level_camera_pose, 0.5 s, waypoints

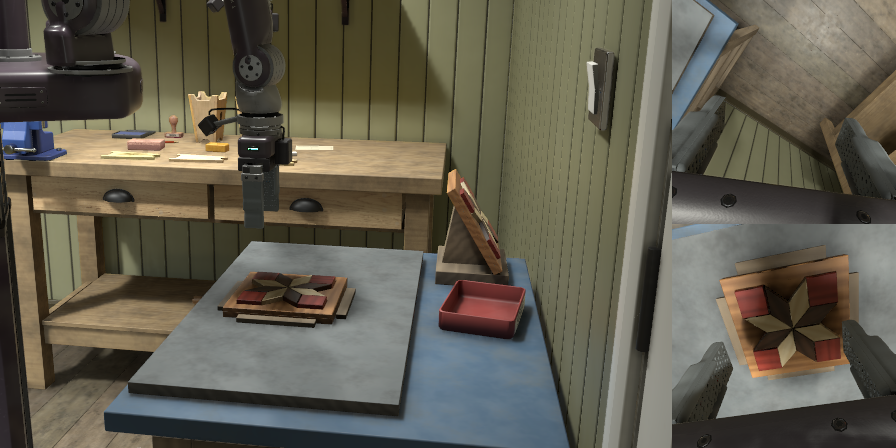R -111 321 1222, 1 100 0, 15 0 99, 94. L -166 145 1721, 0 100 0, -32 -1 95, 94. Base. Camera 488, 0 27 96, 100 -1 0
R472580555501600500515500599094 L458536680500600500468499595094 B500500500

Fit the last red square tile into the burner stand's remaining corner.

R470579557500600500515500599094 L459536680
